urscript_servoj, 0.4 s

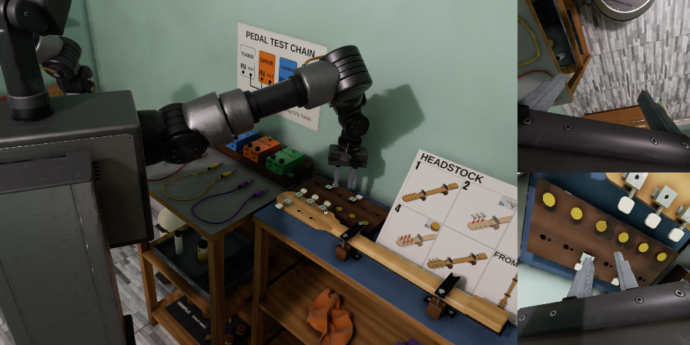R joints 19 111 -62 86 -49 23 104, 201 -769 110, 0 0 -100, 42 91 0, 32. L joints 129 -14 -128 98 -37 32 -156, 454 -52 211, 0 0 -100, 0 100 0, 110. Torso joints 778. Base. Camera -745 -138 829, 79 -30 -53, -33 -94 3
servoj([0.3299, 1.9298, -1.0839, 1.4929, -0.8583, 0.3945, 1.8173]) # right
rq_move(181) # right
servoj([2.2578, -0.2482, -2.2360, 1.7109, -0.6454, 0.5529, -2.7174]) # left
rq_move(0) # left
set_torso([0.778])
set_base([0.000, 0.000, 0.0000])

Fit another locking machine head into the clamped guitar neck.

servoj([0.3803, 1.7866, -1.0769, 1.2197, -0.9702, 0.4092, 2.2698]) # right
servoj([2.2578, -0.2474, -2.2363, 1.7118, -0.6454, 0.5526, -2.7176]) # left
set_base([0.000, 0.000, -0.0002])
